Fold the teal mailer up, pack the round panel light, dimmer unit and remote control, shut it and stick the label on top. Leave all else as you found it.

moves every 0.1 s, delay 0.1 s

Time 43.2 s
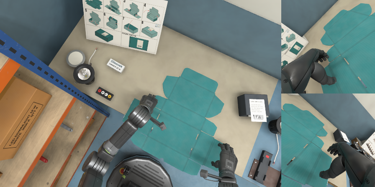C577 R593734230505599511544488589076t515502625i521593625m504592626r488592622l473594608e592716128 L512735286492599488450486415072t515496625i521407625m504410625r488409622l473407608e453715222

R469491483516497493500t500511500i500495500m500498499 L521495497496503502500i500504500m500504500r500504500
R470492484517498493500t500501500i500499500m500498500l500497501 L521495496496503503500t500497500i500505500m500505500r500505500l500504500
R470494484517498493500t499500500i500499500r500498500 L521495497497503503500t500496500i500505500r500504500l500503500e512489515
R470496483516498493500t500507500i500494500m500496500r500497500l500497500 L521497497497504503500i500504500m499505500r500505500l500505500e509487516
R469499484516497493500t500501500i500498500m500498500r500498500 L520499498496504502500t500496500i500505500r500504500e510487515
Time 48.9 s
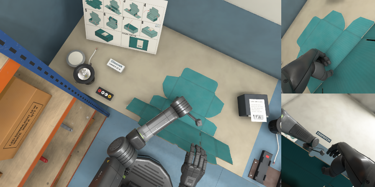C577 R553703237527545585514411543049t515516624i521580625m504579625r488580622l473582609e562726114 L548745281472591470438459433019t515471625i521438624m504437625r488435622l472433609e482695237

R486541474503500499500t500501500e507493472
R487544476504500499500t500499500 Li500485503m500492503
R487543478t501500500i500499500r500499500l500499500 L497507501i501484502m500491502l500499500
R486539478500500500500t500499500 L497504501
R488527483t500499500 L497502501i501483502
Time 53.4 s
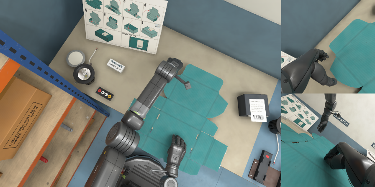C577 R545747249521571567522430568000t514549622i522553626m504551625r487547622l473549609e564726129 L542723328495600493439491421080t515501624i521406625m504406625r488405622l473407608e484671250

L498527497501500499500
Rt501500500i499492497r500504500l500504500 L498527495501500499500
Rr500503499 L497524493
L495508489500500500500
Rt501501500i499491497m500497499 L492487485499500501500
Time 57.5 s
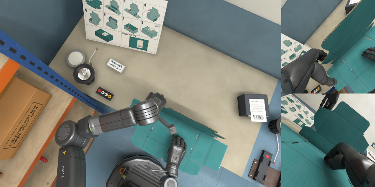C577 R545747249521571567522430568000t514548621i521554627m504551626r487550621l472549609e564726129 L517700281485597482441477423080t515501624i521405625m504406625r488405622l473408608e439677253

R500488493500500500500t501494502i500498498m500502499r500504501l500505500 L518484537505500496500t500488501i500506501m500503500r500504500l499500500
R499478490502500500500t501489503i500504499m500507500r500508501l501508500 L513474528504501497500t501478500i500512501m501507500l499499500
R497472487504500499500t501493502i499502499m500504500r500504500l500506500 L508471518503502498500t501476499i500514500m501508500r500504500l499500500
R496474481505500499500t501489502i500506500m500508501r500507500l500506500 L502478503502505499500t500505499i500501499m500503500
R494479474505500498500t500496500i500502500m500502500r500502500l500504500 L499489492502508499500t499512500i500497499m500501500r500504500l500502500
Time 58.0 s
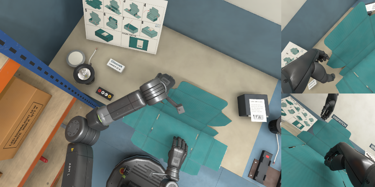C577 R544740246522570568522429567001t515540624i521556625m504556625r487556622l473556609e565726126 L525692298491599488438485423051t516481625i521417626m504412625r488409622l472409609e448671256

R493484470506500498500t500492500i500507500m500507500r500507500l500507500e504498475 L496500482502512498500
R491486468507500498500t500498500i500501500m500501500r500501500l500503500e504497474 L495506477502514498500t500504500i500499500m500501500r500503500l500502500
R492488467507500498500t500494500i500506500m500506500r500506500l500507500 L494509475501514499500i500501500
R492489468507500498500t500498500i500502500m500502500r500502500l500503500 L495509475501514499500t500499500i500502500m500503500r500502500l500502500
R492490469507500498500t500493500i500507500m500507500r500508500l500508500 L496511475501515499500t500497500i500502500m500501500r500502500
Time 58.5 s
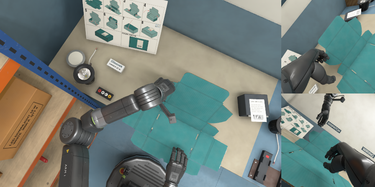C577 R541732232524562575519422559014t515532624i521561625m504561626r487561622l472563609e566725114 L523692291491599493424489436063t515492625i521414625m504414625r488414622l472412609e442673255

R493493471507500498500t500498500i500501500m500501500r500502500l500502500 L498513475501516498500t501490499i500506500m500503500r500503500l500503500
R493496474507500498500t500493500i500506500m500506500r500506500l500506500 L501518475500517498500t500500499i500501500m500501500
R494501478507500498500t500498500i500501500m500501500r500501500l500501500 L504521477500517498500t500493500i500505500m500504500r500503500l500502500e488510493
R495505483506500498500t500493500i500507500m500507500r500507500l500507500 L508526478500518498500t500502500i500501500m500502500
R497509486506500498500t500499500i500502500m500501500r500501500l500501500 L510528479500519497500t500499500i500502500m500502500r500502500l500502500
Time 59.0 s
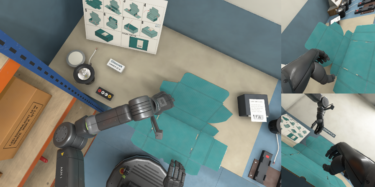C577 R537728219526552582516414549028t515525624i521568625m504568625r487569622l472571609e568722103 L522699279493600497409492459055t515487624i521418625m504417625r488417622l472416609e435679251

R496511488506500498500t500494500i500507500m500507500r500506500l500506500 L512531478500520497500m500502500
R497512489506500498500t500499500i500501500m500501500r500501500l500501500 L512531478501520497500t500499500i500501500m500503500r500502500l500502500
R496512489505500498500t500493500i500506500m500507500r500507500l500507500 L512532479501519497500t500496500i500502500m500501500
R497513490505500498500t500498500i500501500m500501500r500501500l500502500 L512532479500520497500t500498500m500502500r500502500l500502500
R498516492505500499500t500494500i500506500m500506500r500506500l500506500 L511534482500520498500t500496500i500502500r500502500
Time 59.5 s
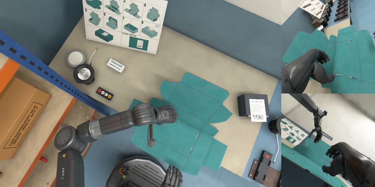C577 R535733212528542586513409540038t515521624i521573625m504573626r487574622l472576609e570722102 L528715268497600500400497492050t515485624i521421625m504421625r488420622l472418609e434686247

R500520495504500499500t500496500 L511535486500519498500t500492499i500505499m500503499r500502500l500502500
R501526499503500499500 L511539491500519499500t500499500i500501500m499500500
R501530502502500499500 L510540494500519499500t500496500i500503500m500502500r500502500l500502500
R502529504502500500500 L509538497500518500500t500504501i500499501
R502524504 L507532498500515500500
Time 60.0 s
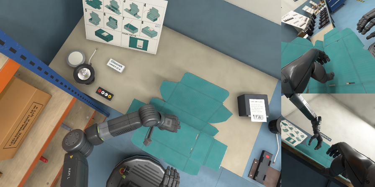C577 R534743210528536589511407534049t515515624i521579625m504579626r487580622l472582609e569723105 L532731262500600500403500522041t515480624i521424625m504422625r488422622l472420609e439693244

R502514502 L505518499500509500500i500499500
R501505501500500500500
R500500499
hold
L500499500
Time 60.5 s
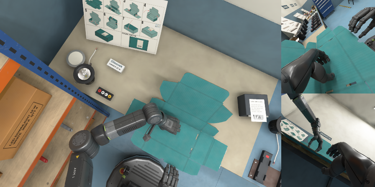C577 R535751212528534590511406533049t515515624i521579625m504579626r487580622l472582609e567724109 L535742261500600500408500539044t515483625i521424625m504424625r488423622l472421609e444695243

hold
hold
Le503508494
Le508517487
Le512523482
Le514523480
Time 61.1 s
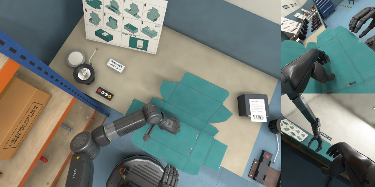C577 R535751211528534589511406533049t515515624i521579625m504579626r487580622l472582609e567724108 L535742261500600500408500539044t515483625i521424625m504424625r488423622l472421609e445698241

Le516522480
Le518520479
Le519518479
Le519516480
hold
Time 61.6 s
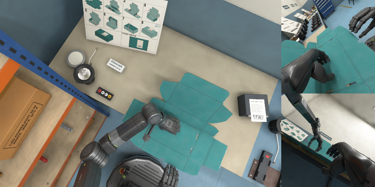C577 R535751211528535589511406533049t515515624i521579625m504579626r487580622l472582609e567724108 L535742261500600500408500539044t515483625i521424625m504424625r488423622l472421609e453708230

hold
hold
R502500504 L500506500
R504500507 L500512499
R506499509 L500516499
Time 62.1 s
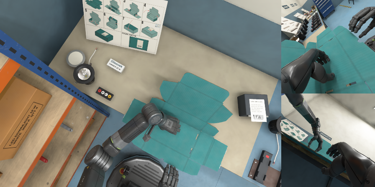C577 R535751212528534590511406533049t515515624i521579625m504579626r487580622l472582609e568724109 L535742261500600500408500539044t515483625i521424625m504424625r488423622l472421609e456711228

R506499509 L500514499
R508498515 L500510499
R510494520 L499511499t499499500
R510481518 L499511500
R507467512498500500500
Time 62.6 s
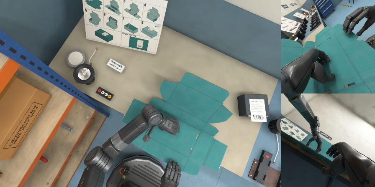C577 R538750218528534590511406532049t515515624i521579625m504579626r487580622l472582609e569724113 L535746261500600501408500538045t515484624i521424625m504424625r488423622l472421609e455711227

R506459511493500502500 Lt499498500
R507459515487500504500t500499500i500501500m500501500l500501500
R512462523484500505500 Li500499501
R515466531483500506500i500502500m500502500r500502500l500502500 Lt499497500
R518475538483500506500t501509500e493505521 Li501499501
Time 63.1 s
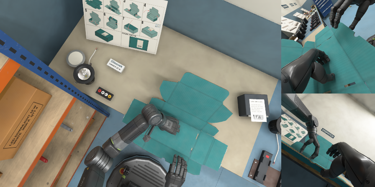C577 R542734225526549583515413547060t515505624i521580625m504580626r487580622l472582609e571723109 L535746261500600501408500538045t516484624i521424625m504424625r488423622l472421609e456711227

R519485541484500505500t501505500i500499500m500499500r500501500l501500500e500504535
R519496541485500504500t502509500i500496499m500497499r500494500l500493500
R518505538487500504500t501510500i500495499r500493500 Li501499500
R514510529491500502500i500496500 Lt498498500
R510510519495500501500t502507500i500505500m500504500r500506500l500506500 L498511499500500501500t498497500
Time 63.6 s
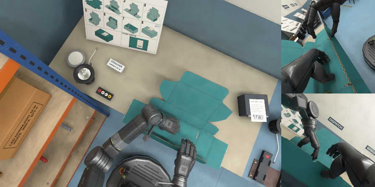C577 R550728242521572567522430568058t514505624i521577625m504578625r487577622l472578609e570725124 L535746261501600500408501538044t516483624i521424626m504424625r488423622l472421609e456711227

R506508509t501507501i500506501l500508500
R504505505t501506500
Rt501507500
hold
Rt501506500 Lt498498500
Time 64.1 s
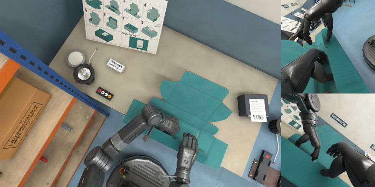C577 R552730247519575564523433571057t515510624i521582626m504582625r487583622l472585609e572724128 L535746261500600501407500538044t515483624i521423625m504424625r488423622l472421609e455711227

Li501500501
hold
R500502498501501499500
R496498492502501499500t500504500
R492495483504500499500
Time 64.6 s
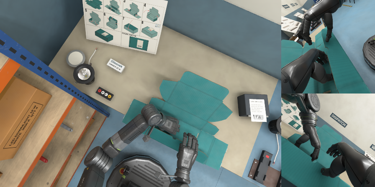C577 R552730246520574564523433571055t516513625i521582626m504582625r487583622l472585609e571724128 L535746261501600501407501538044t515483624i521424626m504424625r488423622l472421609e455711226

R488493475507500498500e496501474 Lt497498500
R488495475504500498500t500498500i500502500m500502501r500502500l500502500e496501477
R492497483497500500500t500497500
R496498491491500502500t500493500i500504500m500504500r500504500l501504500 Li501499500
R497499495489500504500t500493500i500504500r500504500 L499511499
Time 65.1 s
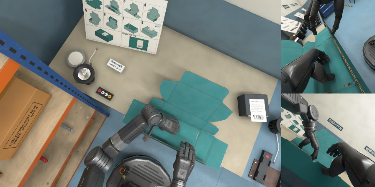C577 R547726236521571568521429567056t515513625i521583626m504584626r487584622l472586609e569725119 L535746261501600501407501538044t515483624i521424626m504424625r488423622l472421609e455712227

R497499496488500504500t500493500m500504500r500504500l500503499 L499510499
R498500497488500504500t500493500i500504500m500504500r500504500l500503499 L499507499
R498501497488500503500i500504500m500505500r500504500l500504499 L499503499
R498502498488500503500t500496500i500505500m500504500r500504500l500504499 L499499499
R498504499488500503500t500496500i500505500m500505500r500505500l500504498 L499493499i501500500
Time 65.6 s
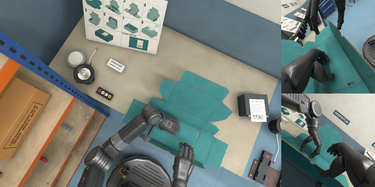C577 R546726233516584553525445580071t515503625i521589626m504589625r487590622l472592608e569725123 L535746261500600500407500538043t515482625i521423625m504424625r488423622l472421609e455712227

R499505500489500504500t500496500i500504500m500504500r500504500 L500486499t500500499
R499505500489500504500t500495500i500505500m500505500r500506500l500505498 L500481500t502501500i500501500
R499506500488500504500m500504500l500503499 L500481500t502502500i499501500
R499506500488500503500t500495500i500505500m500506500r500506500l500503499e503497519 L499482500499499500500t502501500
R500507500488500503500l500502499e511495521 L497481501498497501500
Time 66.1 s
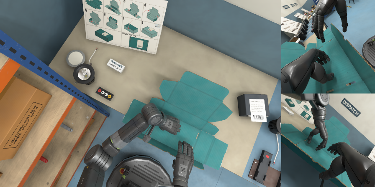C577 R545729233510593535528464589085t515497625i521597626m504596625r487597622l472598606e567725130 L535740261500600500408500538043t514482624i522424626m504424625r488423622l472421609e455710228

R501507501489500503500t500496500i500504500m500504500r500504500l500503498e512494520 L494481504496492501500t500498500i500501500r500502500l500502500
R501508502491500503500e506496515 L489482507494487502500t501492499i500504499m500502500e498499501
R501507502493500503500t500498500i499502500m500502500r501502500l500503499e501498511 L486484509492484502500t500497500i500504500m500504500r500504500l500504500
R501507502493500503500e499499508 L484484510491482502500t501491499i500506499m500503500
R501507502494500502500t500498500i500501500m500502500r500502499l499504498e501498509 L484484510491482502500t499501500i500501500l500503500
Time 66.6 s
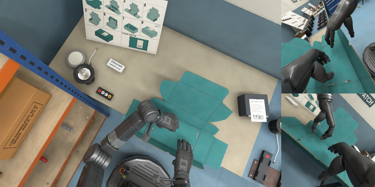C577 R545733233506598519529480593095t515492624i522602625m504601625r487602622l473599605e571723138 L531732263498600494403500526038t515478624i521426625m504425625r488425622l472423609e454709229

R502507502494500502500i500502499e504497509 L485485510491482502500t500498500i500501500r500502500
R502507501494500502500t500498500i500503499m500502500r500502500l500502499e505497509 L485486510491482502500t500490498i500506499m500504499r500504500l500503500
R503507502494501502500e503497509 L484486510491482503500t500499501i500502501m500504501
R502506502495500501500t500498500i500503500m500502500r500502500 L483486510491482502500t500499501i500503501r500504500l500504500
R502506502495500501500 L484488512491482502500t500505502i500498501m500501501
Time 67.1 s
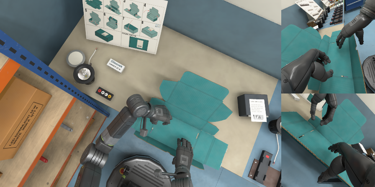C577 R545737234502600507530492595096t515489623i521604625m504604625r488605622l472604603e572722143 L523723268500597476400498492023t516470623i521433625m504430625r488430622l472428609e451709230

R501505501496500501500m500502500 L484491514491482501500t501491498i500506499m500503499r500503500l500504500
R501504501496500502500 L484495517491482501500t500499500i500503500l500502500
R501502500t500499500 L483500520491483500500t500497499i500503499r500503500l500503500
R501500500 L483504524492483498500t500490497i500506498m500504499
L483507526492482497500t499498501i500503500m500504501r500504500l501504500
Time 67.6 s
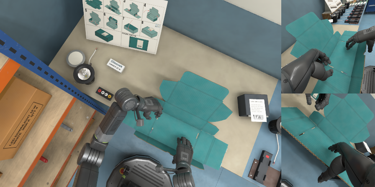C577 R546740234500600500530500595096t515488623i521604625m504606626r487607621l472604603e572722146 L515720276508592462408493462020t516470624i521435625m504433625r488434622l472432609e447708231

L483509528492481498500
R500500499 L483509528492482498500t499502502i500501501m500503501r500504500l500504500
L483509529492482498500t500498500i500501500
L486512530493482497500t502486496i500507498m500504498r500504500l500504500
R501501499 L491516531493483497500t500498500i500503500m500504500
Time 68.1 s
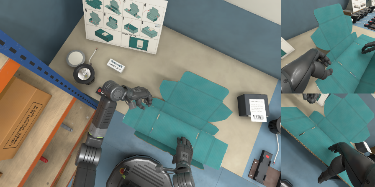C577 R546740234500600500530500595096t515488623i521604625m504606626r487607621l472604603e572722145 L506724290526585454423489437012t515466624i521439625m504438626r488439622l472437609e445707232

R501502499 L500521531494486497500t501492498i500504499m500503499r500504500l500504500
R501504499 L511526531496490497500t499505502i500498501m500500501l500501500
R501504499 L518527527498494498500t499500501i500503501m500504500r500505500l500504500
R500504499 L519524523499496498500t499500501i500502501r500505500l500504500
R500503499 L514517516500497499500i500504500m500505500r500505500l500504500
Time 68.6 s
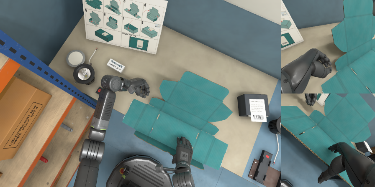C577 R546741234500600500530500595096t515488623i521604625m504606626r487607621l472604603e572722145 L507734304539579453437485424003t516460623i521443625m504441625r488444622l472441609e451703237

Lt500496500i500505500m500505500l500504500
R500499499 Lt500498499i500502499m500500499
R500498499500500500500 Lt502484494i499509496m500504498
L501499499t504470485i498517492m500508496
Lt505467482i498520491m500510496
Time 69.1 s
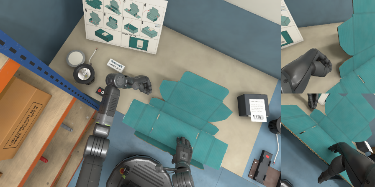C577 R546743234500600500530500595096t515488623i521604625m504606626r487607621l472604603e572722144 L511740310542578453440486422000t515458624i521447626m504447625r488449622l472447609e455700239

Lt504477489i497515494m500506498
Lt502494497i496504498m501503499
Lt501505502i499500501m501500500
R501499498 L500498498t500511504i501498502m501499501
R501498498 L501498498t500511503i501498501
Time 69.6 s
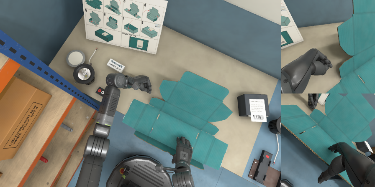C577 R546743235500600500530500595096t515488623i521604625m504606626r487607621l472604603e572722145 L512740310542578454440486422000t514444618i522452624m504450624r488449622l472447609e455700240

L501498498t499510503
Lt498509502i501500500m500499501
Li501498501
Lt497508502i501498501
R500501498 L501499498t497508502i501497501m499497501
R500507498 L505501496499499501500t497508501i502497501
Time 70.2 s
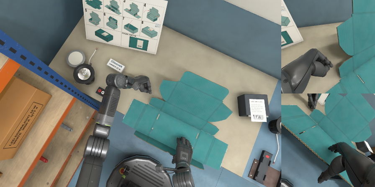C577 R546742234500600500530500595096t515488623i521604625m504606626r487607621l472604603e572722144 L512740309542578454440486422000t514447618i523452625m504451624r488449622l472447609e455700239

R501514498500499500500 L510505493t496508501
R502517499 L515506488499499501500t496508501i502496501
R502516499500499500500 L516506483500499500500t496508502
R501514497m501501500 L512502476
R501513497 L506497471502499499500i502495502
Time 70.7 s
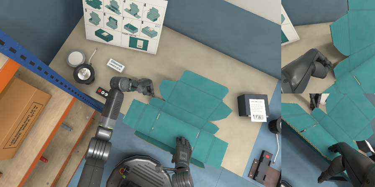C577 R546746235500600502529498596096t515488623i521604625m503605624r487607621l472604603e572722142 L517742305542578453441484421000t514449616i524453625m503452624r488449622l472447609e456703236

L500489467504500497500
Rm501501502 L499484464506500495500
L502481466508500493500
Ri500502499m501502503 L509483469510500492500t497501501i500501500m500498501r500504500l500503500
L521488471511501491500t500486495i498511496m501502499r499500500l501500500e503518465
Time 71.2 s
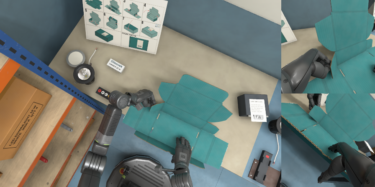C577 R546747234501600504529495596096t515488623i521604625m503606624r487607621l472604603e572723141 L517737289547579461441495419000t514450616i526449626m503452624r488449622l472447609e449715221

Rm502501503 L529493474511501492500t503474486i496520491m501506496r500499500e504514471
L533500483507501494500t503474485i495518491m501507496e503507485
Ri500503499m502501502 L529504492i496516492r500499500l500499500e498501499
L509503501t506478486i501518490e488496507
L486499507499500501500t507481489i503514492m503509495e480495508
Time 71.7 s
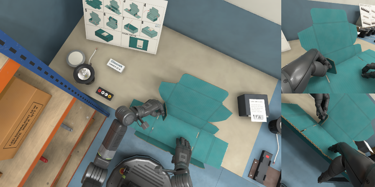C577 R546747234501600505529495595096t515488623i521603625m504606625r487607621l472604603e572723141 L530734279556578472441514421000t511443616i518454624m501449625r488449622l473447609e450721210

Rm501502502 L468496511498500502500t505488495i502510494m503507497e476494507
L461496510497500502500t503496500i504504497m503505498
R501512499494499502500 L455501507500500500500t502503504i505499500m502503499
Rm501503501 L452507501503500498500t501511506i506494501m502501499
L449511495505500496500t498515507i502494501m501500500
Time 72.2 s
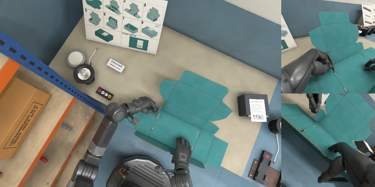C577 R546746234501600505529495595096t515488623i521604625m504605626r487607621l472604603e572723141 L516733282554579471441511420000t514442617i523455622m503448626r487449622l473447609e438718212

L450512488506500495500
L455512476508500494500
L462509463509500493500t497513505
Rm502504500 L469506454509500493500e482504437
L474505451509500494500t496513504i501497501
